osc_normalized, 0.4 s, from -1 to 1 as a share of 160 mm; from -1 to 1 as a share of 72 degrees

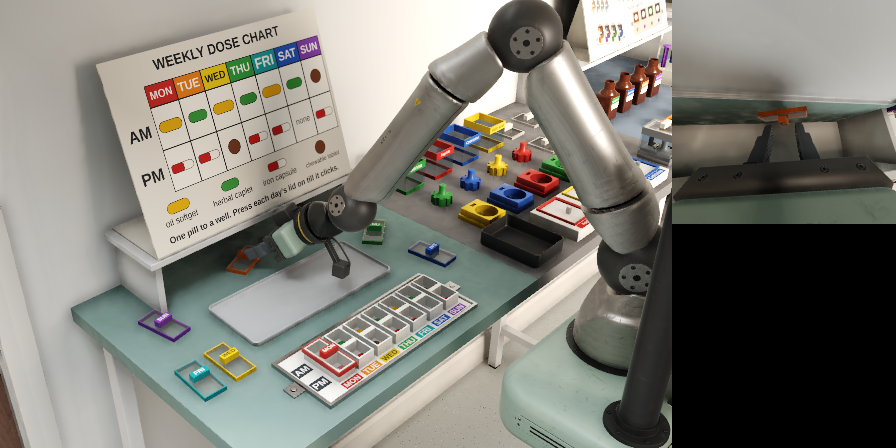R 568 306 890, 78 24 -57, -29 96 0, 31. Base. Camera -356 1006 1616, 62 -60 -51, -69 -72 -1

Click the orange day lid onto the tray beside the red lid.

[0.129, 0.036, -0.084, 0.005, 0.004, 0.008, 0.43, 0.000, 0.000, 0.000]
